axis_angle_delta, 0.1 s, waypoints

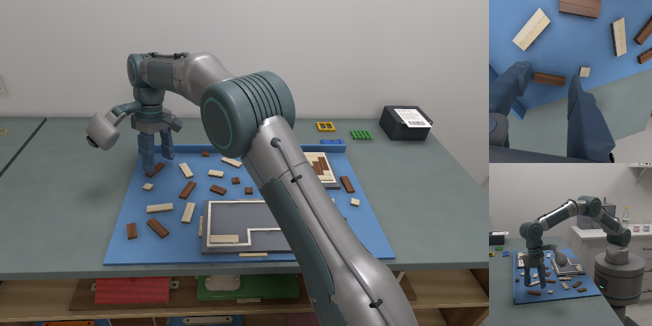R 674 255 53, -13 13 -98, -67 72 18, 64. Base. Camera -37 245 597, 75 -26 -61, -30 -95 4

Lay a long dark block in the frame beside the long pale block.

position: 0.6 0.3 -0.4; rotation: 0.20 -0.27 0.94 1.3
base: 0.0 -0.1 0.0
